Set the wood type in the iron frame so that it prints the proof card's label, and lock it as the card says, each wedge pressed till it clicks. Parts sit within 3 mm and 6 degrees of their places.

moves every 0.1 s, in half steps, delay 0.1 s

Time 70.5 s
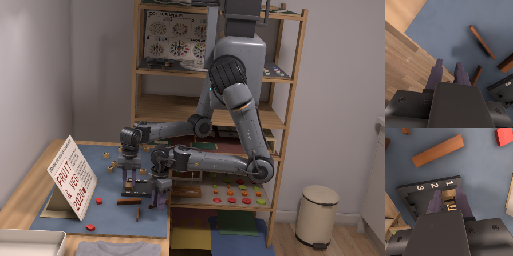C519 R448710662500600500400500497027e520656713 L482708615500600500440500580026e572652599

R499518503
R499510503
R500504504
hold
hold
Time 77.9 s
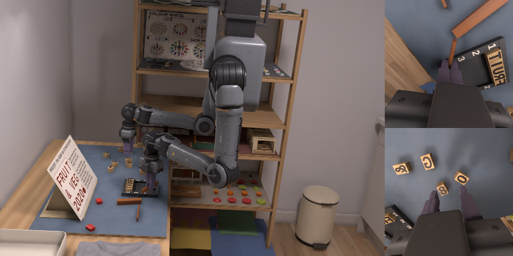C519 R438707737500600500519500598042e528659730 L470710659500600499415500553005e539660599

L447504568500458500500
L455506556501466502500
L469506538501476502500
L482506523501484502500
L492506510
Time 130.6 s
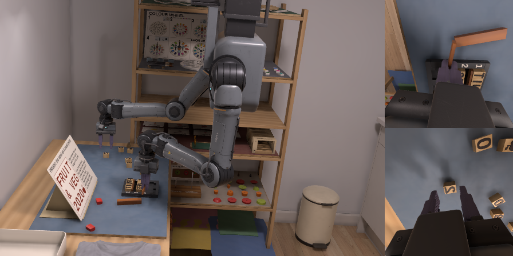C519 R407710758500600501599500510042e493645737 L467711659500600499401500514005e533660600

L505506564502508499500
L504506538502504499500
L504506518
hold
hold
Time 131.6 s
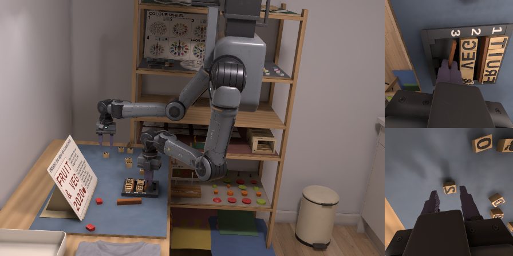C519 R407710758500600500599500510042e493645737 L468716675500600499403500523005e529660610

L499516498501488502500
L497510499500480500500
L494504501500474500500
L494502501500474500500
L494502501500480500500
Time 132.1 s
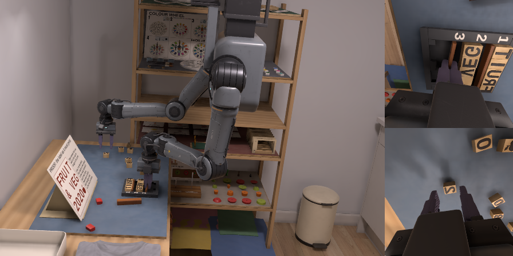C519 R407710758500600500599500510042e493645737 L468720675500600500400500506005e529659612

L494502501500486500510
L496500500500492500508
L499500498500498500500
hold
hold
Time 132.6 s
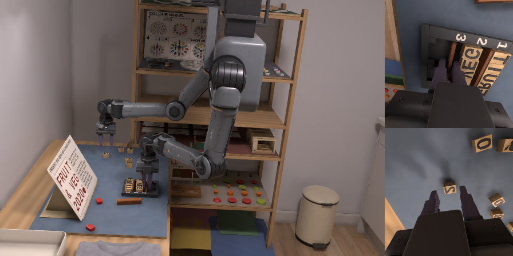C519 R407710758500600500599500510042e493645737 L467720675500600500400500497013e529659613

hold
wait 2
L500484500
L500470500
L504474500
L512486501
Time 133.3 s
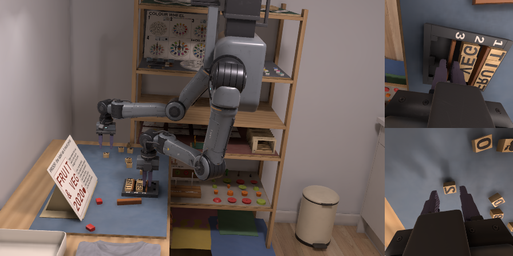C519 R407710758500600500599500510042e493645737 L467716675500600500400500497013e528659611

L518496501
L520500500
L513500501
hold
L500500500
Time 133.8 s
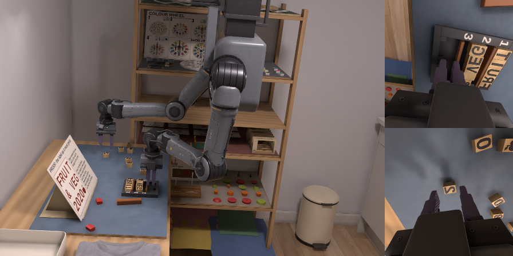C519 R407710758500600500599500510042e493645737 L471715675500600500400500497013e528660609

L500500500500500500487
hold
hold
hold
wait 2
L500502500
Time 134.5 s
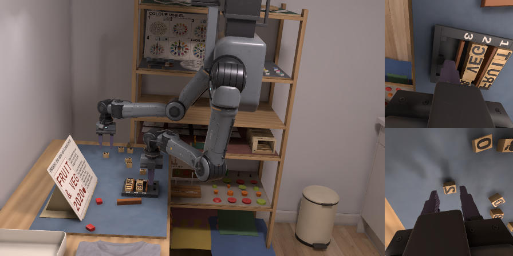C519 R407710758500600500599500510042e493645737 L471715675500600500400500497000e528660609

L500514500
L500526500
L500526500
L497518499
L491508500
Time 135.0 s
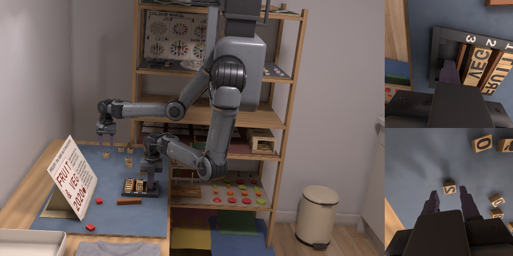C519 R407710758500600500599500510042e493645737 L471720675500600500400500497000e530660611

L485502500
L480500500
L479500498
L479500498
L480500500
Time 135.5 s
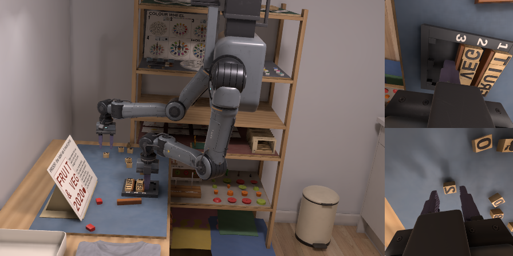C519 R407710758500600500599500510042e493645737 L466720675500600500400500497000e529659613

L485500500
L491500500
hold
hold
hold
R501516502 L503476501
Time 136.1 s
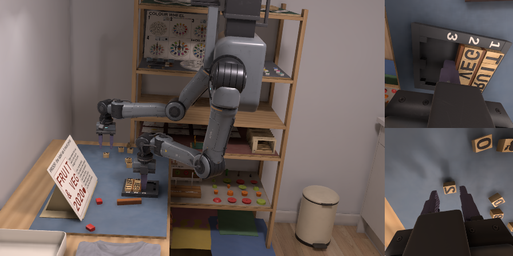C519 R407710758500600500599500510042e493645737 L463720675500600500400500497000e527659615

R501532502 L506454499
R502536499498500501500 L501454488500506500500
R502532499 L496464476500516500534
R500524500 L491468456500528500500
R500514500500500500477 L487470431499542498500
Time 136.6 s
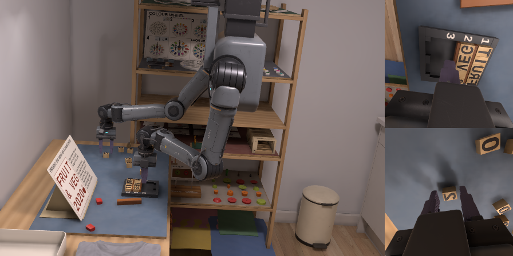C519 R407718758500600500599500511042e492645736 L463711672499600500400499503000e525659609

L481476405499558498500e540504462
L478482389500568500500e552504470
L478492383500572500500e551502481
L478498383498574501500e546500495
L478502383498574501500
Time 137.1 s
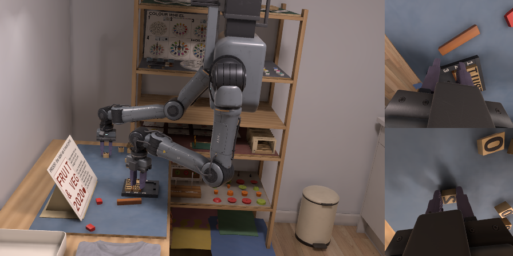C519 R407719758500600500599500511029e492645736 L459705649500600500413500550034e536660601

L479502385498572501500
L481504399498562501500
R498500501500500500490 L483506418499552498500
L489508441499538498500
L492506464498524501500
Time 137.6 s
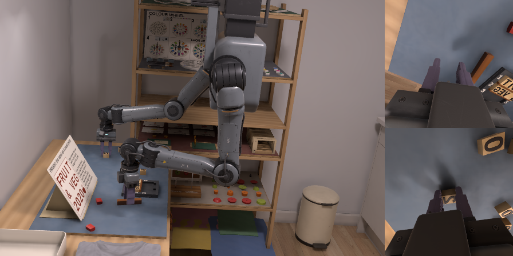C519 R407719758500600500599500511027e492645736 L453706617500600500466500594034e543660606

L497504484
L498502496500502500500
hold
hold
hold
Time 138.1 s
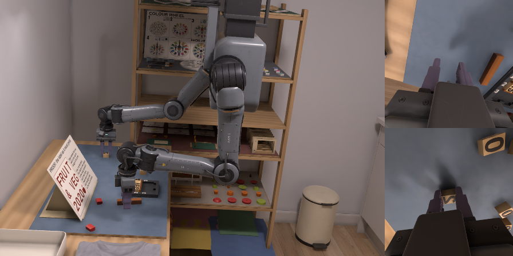C519 R407719759500600500599500511027e491645736 L452707612500600500476500597034e542660607

hold
R500484500
R502470499
R506468495500494500500
R512474488502484499500
R523476472502468499500
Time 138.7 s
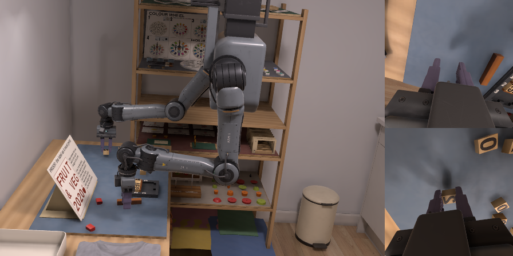C519 R407715758500600500599500511027e494646736 L452707612500600500476500597034e542660607

R534476458500452500500
R545480444498436501500
R552486435499424498500
R555492431499420498500
R556498429499420498500
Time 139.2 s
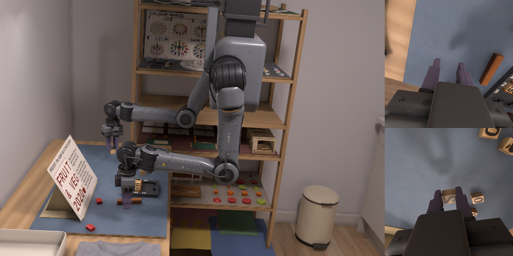C519 R418708746499600500581500559027e508654734 L452707612500600500476500597034e542660607

R556500431500420500500
R555500431500418500500
R555500431499418498500
R554500430499420498500
R555500431499420498500
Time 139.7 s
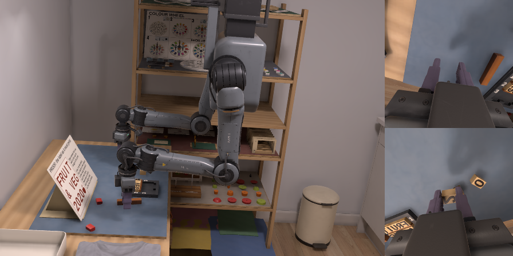C519 R433708726499600500515500599027e524659728 L452707612500600500476500597034e542660607

R555500431500420500500
R555502431500420500500
R555504431499420498500e539500476
R555502431499420498500e535498475
R555502431500420500500e533498481
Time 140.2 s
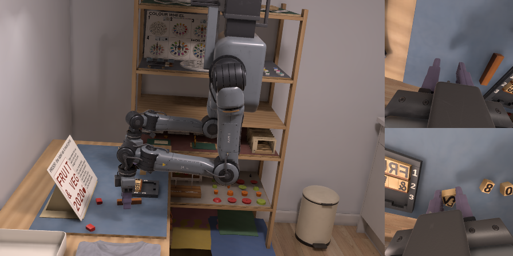C519 R449708707500600500441499580027e536660723 L452707612500600500476500597034e542660607

R556504431500420500500e531498486
R553504432499422498500e527498488
R547504439499430498500e519498489
R540506451499442498500
R526506466500460500500
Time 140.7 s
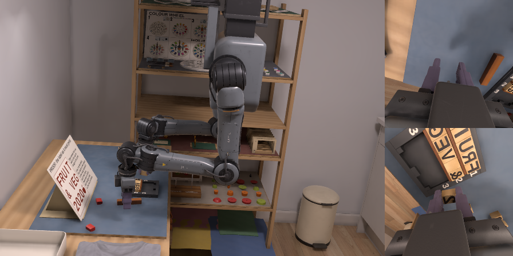C519 R463709689499600500402499518027e544659720 L452707612500600500476500597034e542660607

R517504479500476500500
R509502491499488498500
hold
hold
hold
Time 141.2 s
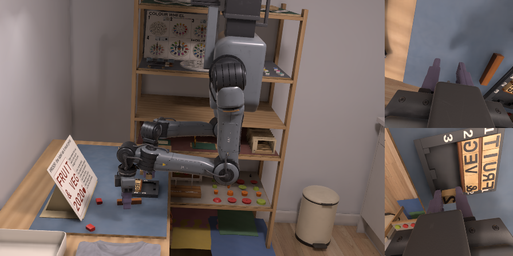C519 R468710683500600500400500496027e546659719 L452707612500600500476500597034e542660607

hold
hold
R499514498
R499528498
R498530501
R498528501
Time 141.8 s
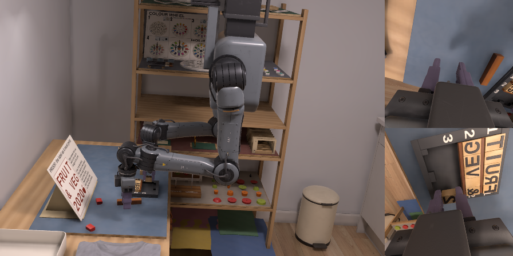C519 R468714683500600500400500496027e544659721 L452707612500600500476500597034e542660607

R500520500
R501512502
R500506504
R500502504501500502510
R502500504501500502506
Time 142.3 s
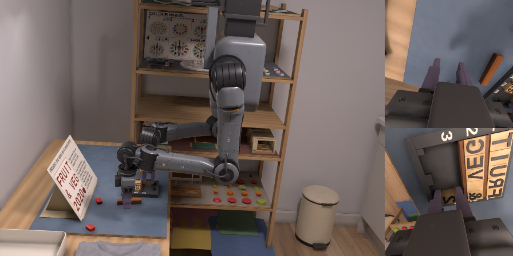C519 R467718684500600500400500497027e543660725 L452707612500600500476500597034e542660607

R501500502
L500500500
hold
hold
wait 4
R500486500
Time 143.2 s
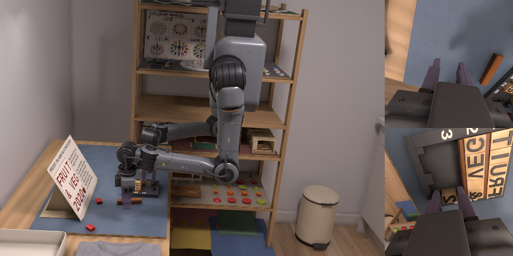C519 R468718684499600500400499497033e543660726 L452707612500600500476500597034e542660607

R499474503
R495478509
R490484522500498500509
R479486545500492500500
R468488565500488500500
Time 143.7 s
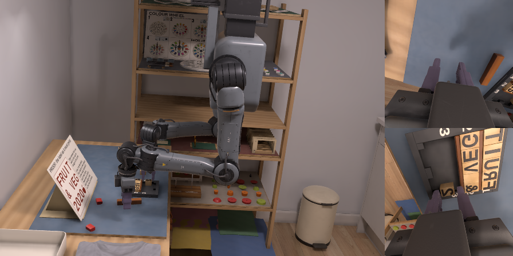C519 R467713685499600500400499496033e545659722 L452707612500600500476500597034e542660607

R456490588500482500500
R447494605502476499500
R445496611502472499500
R445498612500468500500
R445500612500464500500
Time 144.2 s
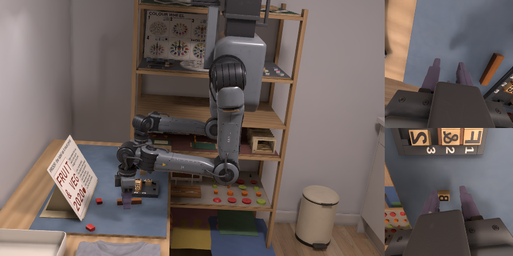C519 R454711711500600500403500477042e538659717 L452707612500600500476500597034e542660607

R446498610503462501500
R452498598503464501500
R460500582500468500500
R471500557500476500500
R483498534501484502500
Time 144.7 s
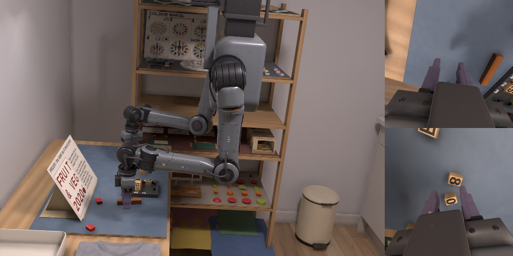C519 R441711739500600500416500446042e521657722 L452707612500600500476500597034e542660607

R494500516
R500500504
hold
hold
R497516499
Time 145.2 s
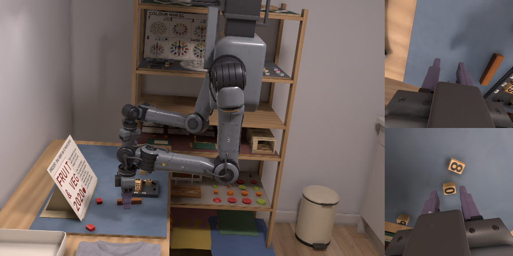C519 R438711744499600500420499440042e518657725 L452707612500600500476500597034e542660607

R497532499
R501536502
R501532502
R502524499
R500512500500500500500
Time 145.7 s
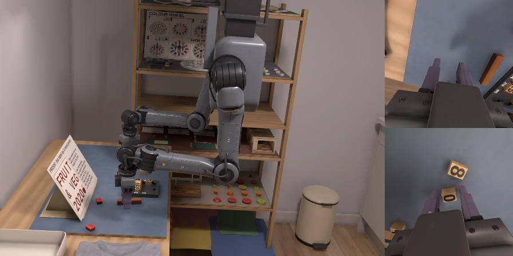C519 R438718744500600500420500440042e520657733 L452707612500600500476500597034e542660607

R500506500
R499500498500500500500
R500500500
R500500500500500500477
hold
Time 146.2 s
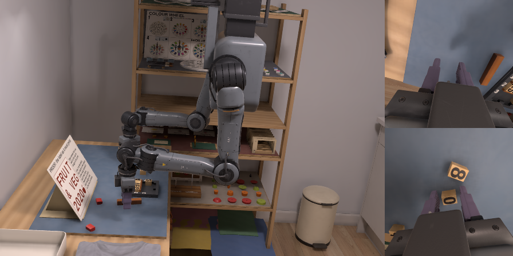C519 R438720744500600500420500440042e520657735 L452707612500600500476500597034e542660607

hold
hold
hold
hold
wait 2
R500484500
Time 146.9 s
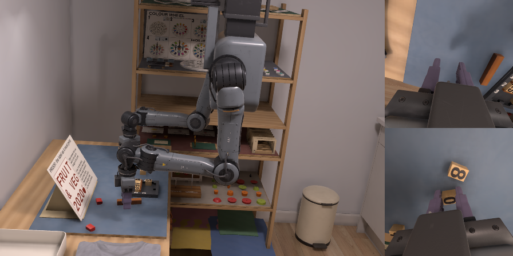C519 R438720744500600500420500440027e520657735 L452707612500600500476500597034e542660607

R499470498
R502470490500504500500
R509476481500510500500
R519480460499520498500
R527480439501528497500
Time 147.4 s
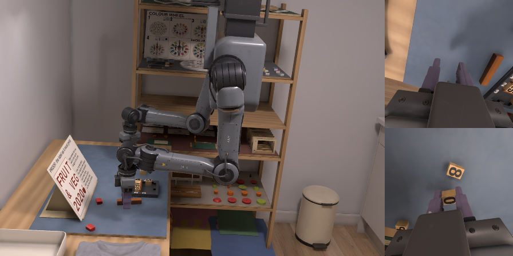C519 R439713741499600500418499443027e520657727 L452707612500600500476500597034e542660607

R537484417502534499500
R545488405500538500500
R547494400500536500500
R544500399500532500500
R544502399498528501500
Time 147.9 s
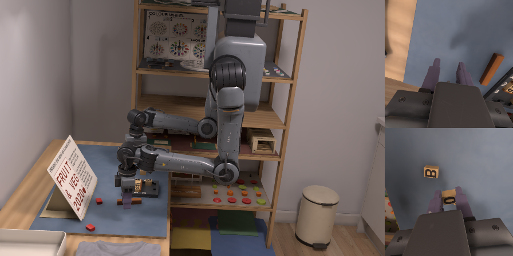C519 R448709721500600500405500468027e533659717 L452707612500600500476500597034e542660607

R546500398497524499500
R546500398499520498500
R543500401500516500500
R539500412498512501500e511500500
R533502428e504500494
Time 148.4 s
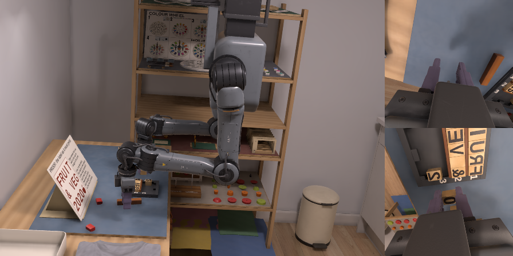C519 R461709693500600501400500492027e543659719 L452707612500600500476500597034e542660607

R522500446499502498500e500500496
R512500468e499500498
R505500487
R503500497
hold
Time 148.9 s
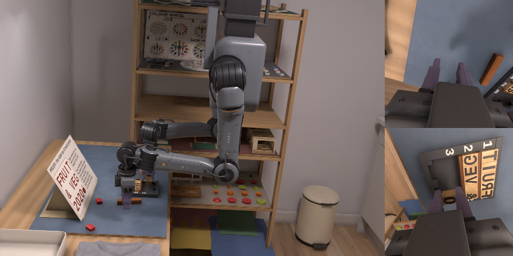C519 R468710678500600500400500496027e543659718 L452707612500600500476500597034e542660607

hold
R498514501
R500528500498502501500
R500532500
R500530500
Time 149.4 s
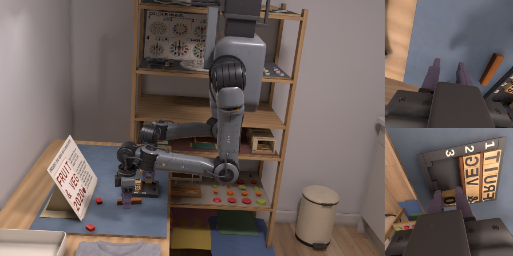C519 R468713678500600500400500497027e542660720 L452707612500600500476500597034e542660607

R498520501
R499512503
R502506504
R500502504500500500510
R500500504500500500506
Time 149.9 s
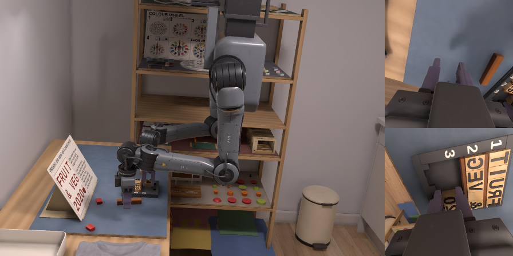C519 R468718678500600499400500497027e541660724 L452707612500600500476500597034e542660607

hold
hold
hold
hold
hold
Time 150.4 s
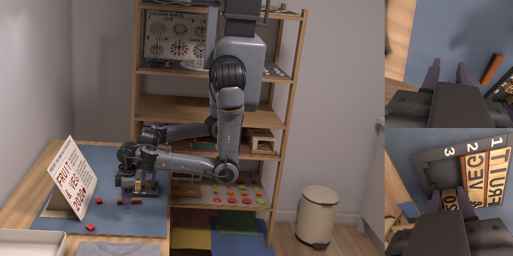C519 R468718679500600499400500497033e541660724 L452707612500600500476500597034e542660607

hold
R500486500
R498474501
R497474508500504500500
R493480523500510500509
R486484548502518499500
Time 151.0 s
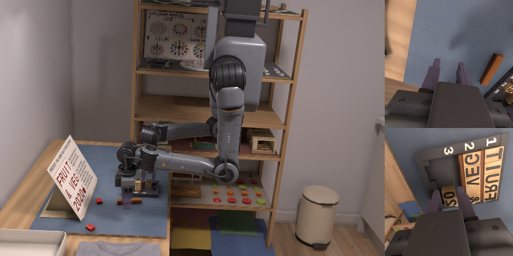C519 R468714679500600499400500498033e543660721 L452707612500600500476500597034e542660607

R477484570502528499500
R468486594500538500500
R465488612500544500500
R464492619501546502500
R461496618503548501500
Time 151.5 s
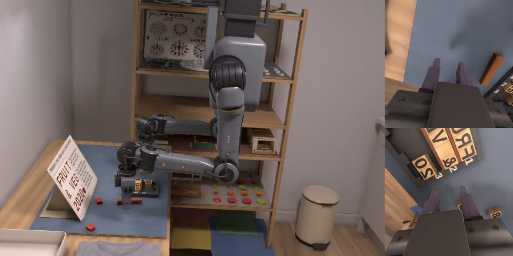C519 R461709701500600499404500528042e545659718 L452707612500600500476500597034e542660607

R459498619502548499500
R459498619500548500500
R461498618500548500500
R461500618503548501500
R459500619503548501500
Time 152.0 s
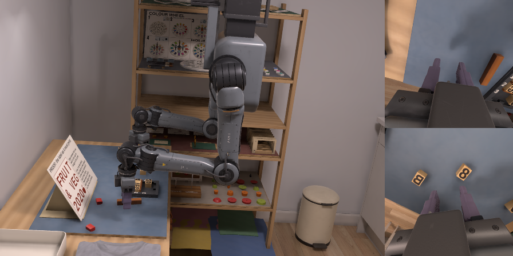C519 R451709731500600499423501564042e537659720 L452707612500600500476500597034e542660607

R460500621502548499500
R459500619500548500500
R459502619501548502500
R461502618503548501500
R463502618502548499500
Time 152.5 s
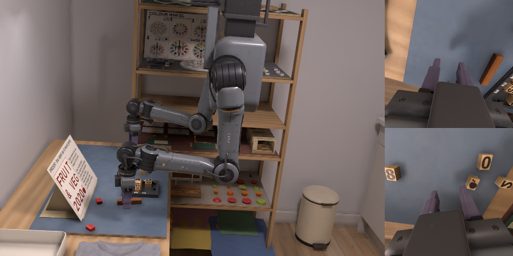C519 R440709764500600499460501592042e521658733 L452707612500600500476500597034e542660607

R464504606503542501500
R471504586503534501500
R481504559500524500500
R486504537501514502500
R495504518503506501500
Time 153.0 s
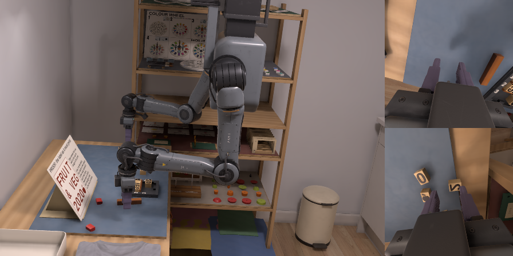C519 R431710793500600499500501600042e509652748 L452707612500600500476500597034e542660607

R500502504502502499500
hold
hold
R500514500
R499530498
